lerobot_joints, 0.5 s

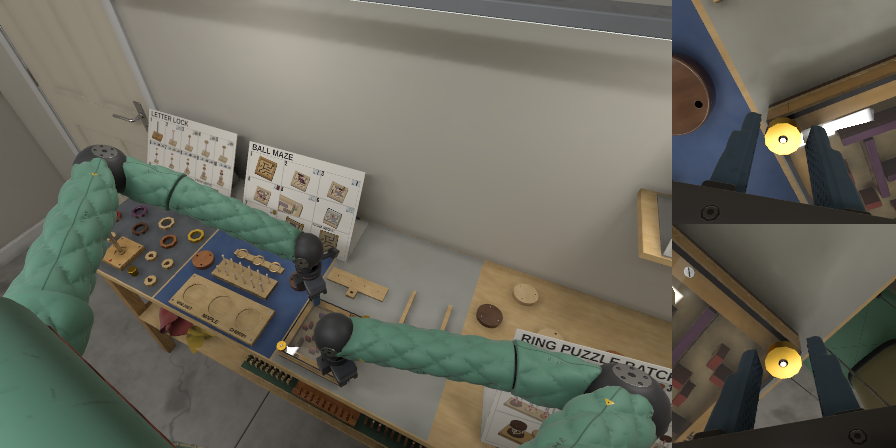R joints 74 32 -103 131 -115 83 -45, 464 -11 51, 0 0 -100, -55 -84 0, 35. L joints 90 44 -116 118 77 -67 41, 631 158 51, 0 0 -100, -59 -81 0, 35. Torso joints 780. Base. Camera 148 -209 989, 59 34 -73, 47 -88 -4
{"right_j1.pos": 73.9, "right_j2.pos": 32.3, "right_j3.pos": -103.5, "right_j4.pos": 131.4, "right_j5.pos": -115.5, "right_j6.pos": 83.3, "right_j7.pos": -44.6, "right_grip.pos": 32, "left_j1.pos": 90.4, "left_j2.pos": 44.0, "left_j3.pos": -116.3, "left_j4.pos": 118.4, "left_j5.pos": 76.7, "left_j6.pos": -66.9, "left_j7.pos": 41.2, "left_grip.pos": 32, "t1.pos": 780.4, "forward.pos": 0.0, "left.pos": 0.0, "turn_left.pos": 0.0}

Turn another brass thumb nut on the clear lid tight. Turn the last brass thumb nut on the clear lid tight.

{"right_j1.pos": 81.7, "right_j2.pos": 30.2, "right_j3.pos": -111.4, "right_j4.pos": 131.3, "right_j5.pos": -113.2, "right_j6.pos": 76.2, "right_j7.pos": -104.0, "right_grip.pos": 32, "left_j1.pos": 86.7, "left_j2.pos": 45.3, "left_j3.pos": -111.7, "left_j4.pos": 118.4, "left_j5.pos": 75.2, "left_j6.pos": -69.8, "left_j7.pos": 102.8, "left_grip.pos": 32, "t1.pos": 780.7, "forward.pos": 0.0, "left.pos": 0.0, "turn_left.pos": 0.0}
